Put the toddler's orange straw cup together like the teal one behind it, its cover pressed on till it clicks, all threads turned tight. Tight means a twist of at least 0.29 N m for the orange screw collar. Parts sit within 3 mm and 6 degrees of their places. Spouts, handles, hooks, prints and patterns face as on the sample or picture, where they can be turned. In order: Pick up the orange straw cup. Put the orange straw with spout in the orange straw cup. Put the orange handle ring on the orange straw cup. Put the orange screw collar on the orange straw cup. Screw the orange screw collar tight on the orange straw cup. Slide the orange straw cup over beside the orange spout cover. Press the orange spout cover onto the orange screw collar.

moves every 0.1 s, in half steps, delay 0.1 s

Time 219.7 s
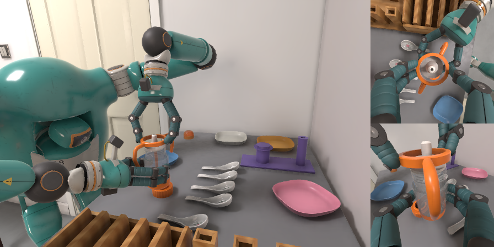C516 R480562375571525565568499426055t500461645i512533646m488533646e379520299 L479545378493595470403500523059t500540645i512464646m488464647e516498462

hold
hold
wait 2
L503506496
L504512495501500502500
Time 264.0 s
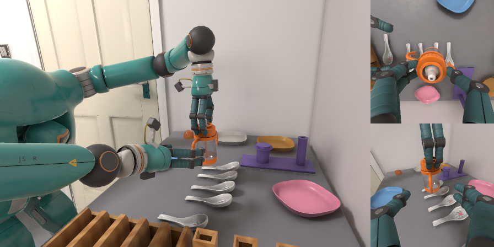C516 R497554381558525577580498440088t500447646i512551646m488552647e412515285 L511547403501600499539501592052t500535645i512465646m488465646e479504471

B499495511
B499495513
B499494515
B498493516
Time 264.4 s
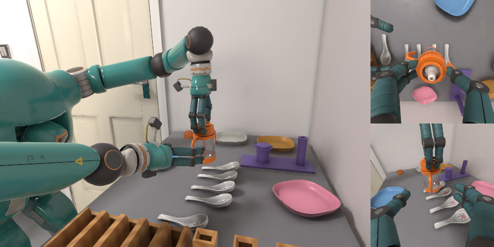C516 R497554384555525579582498443088t500447646i512551646m488552647e416515286 L510547407501600499536501593052t500535645i512465646m488465646e475504474

B498493516
B499493516
B499493516
B498494516
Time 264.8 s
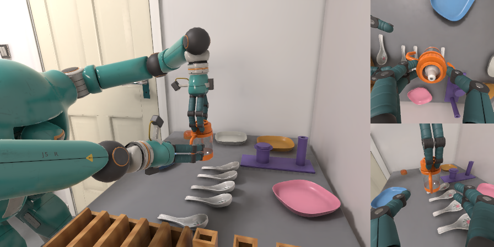C516 R496554387552525582585498447088t500447646i512551646m488552647e420515286 L509547411501600499532501595052t500535645i512465646m488465646e472504476

B498494515
B499495513
B499495511
B499496508
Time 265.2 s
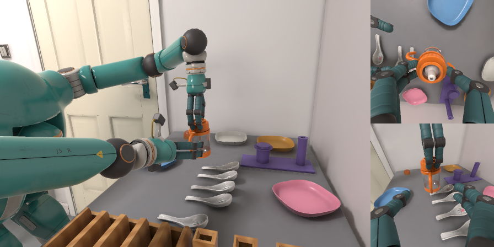C516 R496554391548525584587498451088t500447646i512551646m488552647e424515286 L507547415501600499528501596052t500535645i512465646m488465646e467504479

B499497506
B500499504
hold
B500499502
